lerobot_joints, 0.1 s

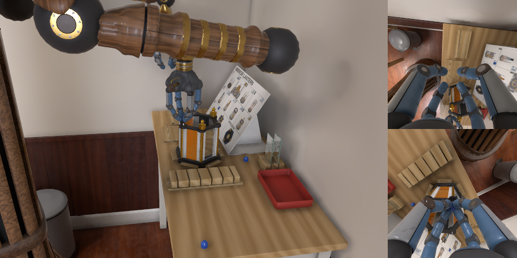R joints 26 81 -100 116 78 -85 14, 536 14 199, 0 0 -100, 23 97 0, 14, tips 0 -16 178, 16 0 179, 0 17 178, -17 0 179. L joints 59 94 -95 103 92 -84 -112, 677 347 301, 0 -1 -100, 92 40 0, 39, tips 0 29 179, 29 0 179, 0 -29 179, -29 0 178. Torso joints 405. Camera -122 -893 694, 55 71 -44, 80 -60 3
{"right_j1.pos": 26.1, "right_j2.pos": 81.3, "right_j3.pos": -99.7, "right_j4.pos": 115.6, "right_j5.pos": 77.5, "right_j6.pos": -85.2, "right_j7.pos": 14.1, "right_grip.pos": 7, "right_thumb_x.pos": 0.0, "right_thumb_y.pos": -16.0, "right_thumb_z.pos": 178.1, "right_index_x.pos": 16.0, "right_index_y.pos": -0.1, "right_index_z.pos": 178.7, "right_middle_x.pos": -0.1, "right_middle_y.pos": 17.3, "right_middle_z.pos": 178.4, "right_ring_x.pos": -17.3, "right_ring_y.pos": -0.4, "right_ring_z.pos": 178.6, "left_j1.pos": 59.0, "left_j2.pos": 93.7, "left_j3.pos": -95.2, "left_j4.pos": 103.2, "left_j5.pos": 92.3, "left_j6.pos": -83.6, "left_j7.pos": -112.5, "left_grip.pos": 20, "left_thumb_x.pos": 0.0, "left_thumb_y.pos": 29.4, "left_thumb_z.pos": 178.6, "left_index_x.pos": 29.4, "left_index_y.pos": -0.5, "left_index_z.pos": 178.6, "left_middle_x.pos": 0.0, "left_middle_y.pos": -29.5, "left_middle_z.pos": 178.6, "left_ring_x.pos": -29.2, "left_ring_y.pos": 0.4, "left_ring_z.pos": 178.5, "t1.pos": 404.7}

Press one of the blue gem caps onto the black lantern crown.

{"right_j1.pos": 26.2, "right_j2.pos": 81.3, "right_j3.pos": -99.7, "right_j4.pos": 115.7, "right_j5.pos": 77.5, "right_j6.pos": -85.1, "right_j7.pos": 14.1, "right_grip.pos": 0, "right_thumb_x.pos": 0.0, "right_thumb_y.pos": -1.4, "right_thumb_z.pos": 169.4, "right_index_x.pos": -5.0, "right_index_y.pos": -1.0, "right_index_z.pos": 165.7, "right_middle_x.pos": 0.2, "right_middle_y.pos": -4.2, "right_middle_z.pos": 165.3, "right_ring_x.pos": 4.7, "right_ring_y.pos": 1.2, "right_ring_z.pos": 165.5, "left_j1.pos": 58.9, "left_j2.pos": 93.7, "left_j3.pos": -95.2, "left_j4.pos": 103.2, "left_j5.pos": 92.3, "left_j6.pos": -83.6, "left_j7.pos": -112.4, "left_grip.pos": 20, "left_thumb_x.pos": 0.0, "left_thumb_y.pos": 29.5, "left_thumb_z.pos": 178.1, "left_index_x.pos": 29.7, "left_index_y.pos": -0.5, "left_index_z.pos": 178.2, "left_middle_x.pos": -0.6, "left_middle_y.pos": -29.2, "left_middle_z.pos": 178.3, "left_ring_x.pos": -29.9, "left_ring_y.pos": 0.3, "left_ring_z.pos": 178.2, "t1.pos": 404.7}
